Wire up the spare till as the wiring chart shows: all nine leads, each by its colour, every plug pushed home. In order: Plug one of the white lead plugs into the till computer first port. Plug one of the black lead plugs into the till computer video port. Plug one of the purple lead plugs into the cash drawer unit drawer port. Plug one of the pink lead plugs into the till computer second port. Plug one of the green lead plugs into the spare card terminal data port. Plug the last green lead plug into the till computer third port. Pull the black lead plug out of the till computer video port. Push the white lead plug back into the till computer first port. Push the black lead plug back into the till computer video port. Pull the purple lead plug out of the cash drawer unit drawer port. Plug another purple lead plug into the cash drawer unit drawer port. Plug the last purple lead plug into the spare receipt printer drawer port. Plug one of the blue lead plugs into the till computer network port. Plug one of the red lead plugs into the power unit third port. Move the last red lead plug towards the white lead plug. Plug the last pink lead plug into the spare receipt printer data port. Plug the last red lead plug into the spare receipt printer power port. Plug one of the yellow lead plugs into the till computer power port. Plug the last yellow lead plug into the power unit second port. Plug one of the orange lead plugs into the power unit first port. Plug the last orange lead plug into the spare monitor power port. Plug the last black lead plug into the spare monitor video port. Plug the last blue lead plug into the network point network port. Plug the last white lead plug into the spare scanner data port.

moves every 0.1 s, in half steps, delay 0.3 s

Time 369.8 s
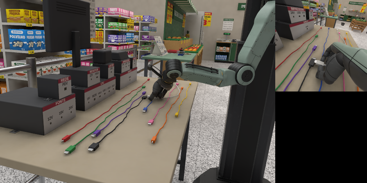C515 R523588535456588515531499595004t522538628i525570630m508552588r487548579e626546514

Rm500500496r500500497
Rm500500496r500501497
Ri504481489m500500496r500501497
R500486502
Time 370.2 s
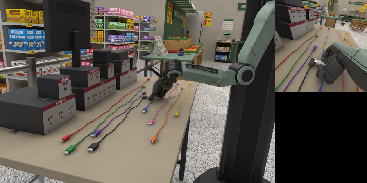C515 R523588534456588515531499595002t522540628i525569629m508552583r487548574e626546513

R498464508m500501497r500501497
R497440522
R496426540500502500500
R495424560m500501498r500501498
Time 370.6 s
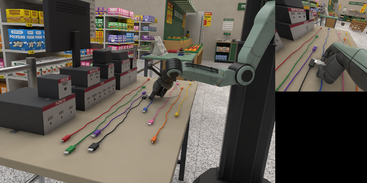C515 R523585535456588515531499595002t522540628i524569629m508552579r487549571e626546514

R491430576500502500500
R490438587502504502500
R490446593502504502500
R492454596502504502500
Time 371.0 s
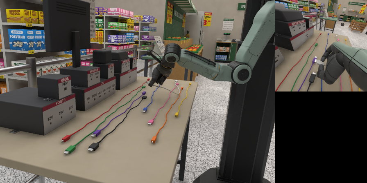C515 R522569545456588515531499595002t521540628i524569629m508553576r487551568e624545516

R490458599
R493472572
R497490530
R500498504
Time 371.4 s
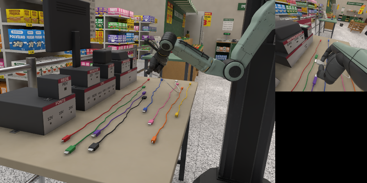C515 R519558566455588517534499594002t521540628i524569629m508554575r487551567e618543522

hold
hold
R500500500500502500500
B501500500
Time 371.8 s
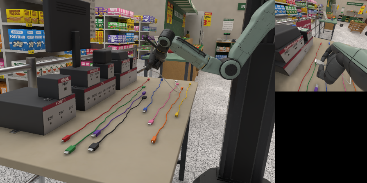C515 R518555573455588517534499594002t521540628i524569629m508554575r487551567e616541526

R500500498 B506500500
B514500501
B524500501
B533500501
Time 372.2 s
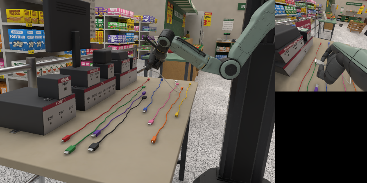C515 R518555573455588518535499594002t521540628i524569629m508554575r487551567e616541525

B541500502
B548500502
B552500502
B556500502
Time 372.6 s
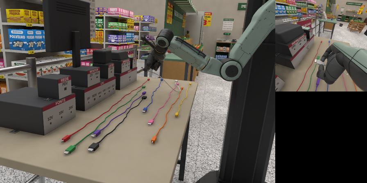C515 R515555561455588517535499594002t521540628i524569629m508554575r487551567e613541516

B558500503
B558500503
B557500502
B554500502
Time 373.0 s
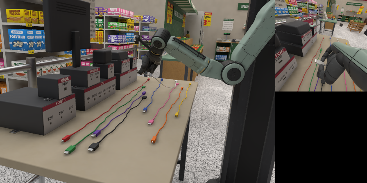C515 R507555537455588517534499594002t521540628i524569629m508554575r487551567e606541494

B549500502
B543500502
B536500501
B528500501
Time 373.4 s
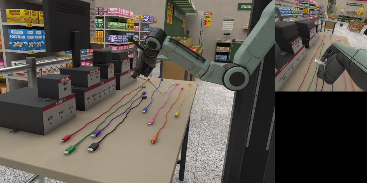C515 R500555512455588517533499594002t521540628i524569629m508554575r487551567e599541469

B519500501
B509500500
hold
hold
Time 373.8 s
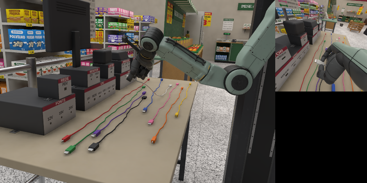C515 R495555497455588517533499594002t521540628i524569629m508554575r487551567e594541453

hold
hold
hold
R500500500
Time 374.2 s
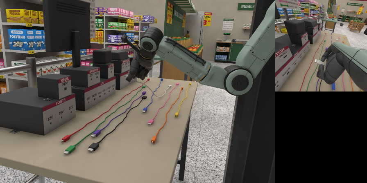C515 R495555497455588517533499594002t521540628i524569629m508554575r487551567e593541451

hold
hold
hold
hold
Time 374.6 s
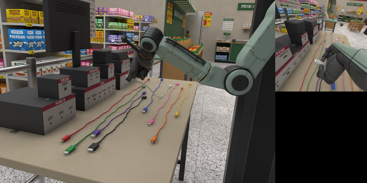C515 R495555497455588517533499594002t521540628i524569629m508554575r487551567e593541451

R489528532500502500500
R479558565
R469570573500504502500
R461568568
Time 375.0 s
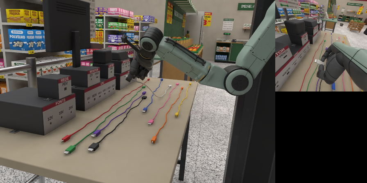C515 R495556497455588517533499594002t521540628i524569629m508554575r487551567e593541451

R454562558502504502500
R450556548502504502500
R450546538
R455534526
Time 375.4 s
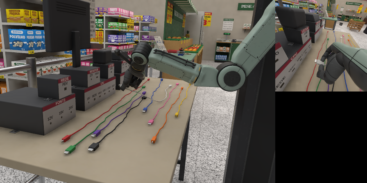C515 R487572513455588518536499593002t521540628i524569629m508554575r487551567e590539456

R475518513
hold
hold
hold
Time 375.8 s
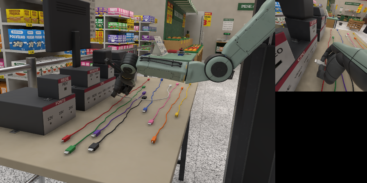C515 R476581520455587519537498593002t521540628i524569629m508554575r487551567e579532460

hold
R488510505502502498500
R480516507506504496500
R478512507506504496500
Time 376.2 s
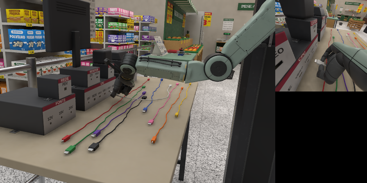C515 R476581520455587519537498593002t521540628i524569629m508554575r487551567e578531461

R480506507
R484500505
R488500505500500500500t505520490r500501500
R490500502
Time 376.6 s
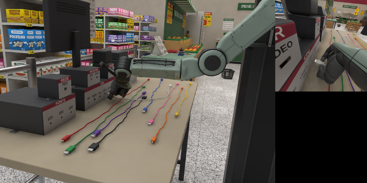C515 R472584522458588523539495592002t521540628i524569629m508554575r487551567e572526461

R492498502
R492500502
R494500502
R494496502
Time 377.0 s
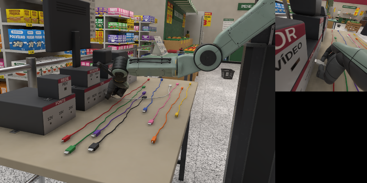C515 R470584523458588523539494592002t521540628i524569629m508554575r487552567e568522462

hold
hold
R500498500
R506496498
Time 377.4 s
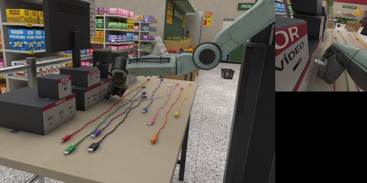C515 R469584523458588523539494592002t521540628i524569629m508554575r487552567e567521463

R512498495
R518500493
R528500491
R534500491
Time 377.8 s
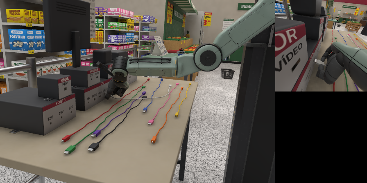C515 R470584523457587523539495592002t521540628i524569629m508554575r487552567e568522462

R526502493
hold
R500500500500502500500
hold
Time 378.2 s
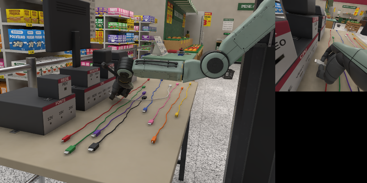C515 R476584521458588523539495592002t521540628i524569629m508554575r487552567e575528461

hold
R520482491498500500500
R533470487496500500500
R512486492496500500500
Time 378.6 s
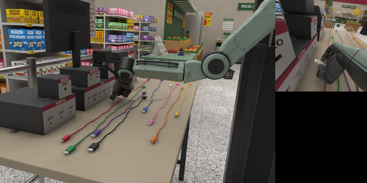C515 R476584521458588524540495592002t521540628i524569629m508554575r487552567e576529460

R482510499496500500500
R476526501
R486532503498500500500
R496526500
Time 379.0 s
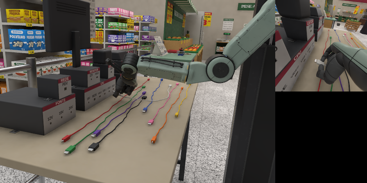C515 R479581519457588521540497592002t521540628i524569629m508554575r487552567e580532460

R500516500
R502510500
hold
hold
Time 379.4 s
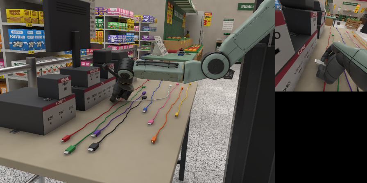C515 R476587519458588520540498592002t521540628i524569629m508554575r487552567e576529461

hold
hold
Rt503517492i503484491
Rt501507497i501493497
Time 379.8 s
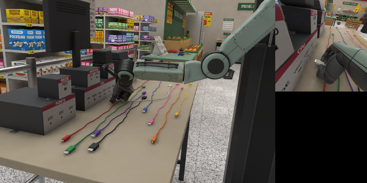C515 R476588519457588520540498592002t522540628i524569629m508554575r487552567e576529461

Rt500499500i499500500
R500500500i498500500
Ri500500499
Rt500500499i500500499
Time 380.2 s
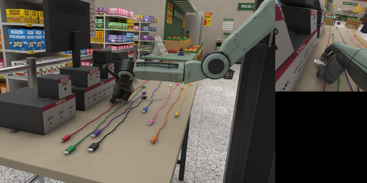C515 R476588519458588520540498592003t522540628i526570630m508554575r487552567e576529461

Rt500498500i500502499
Rt500494500i499507500m500499503r500499503
Rt501493501i499508500m500498508r500497507
Rt501494501i499506501m500498509r500497508
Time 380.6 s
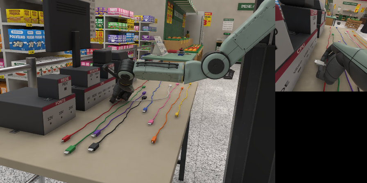C515 R476588519458588520540498592006t522538628i524571630m508554575r487552567e576529461

Rt501496502i500502501m500499508r500498508
Rt500498501m500501506
Ri500499500m500501504r500500504
R500492500m500501503
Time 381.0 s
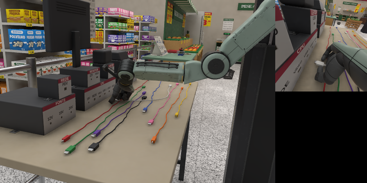C515 R476588519457588520540498592015t522531628i523579630m508551584r487549575e576529461

R500482500t499500500
R500472500t500503500
R504466498t500504500
R524466491
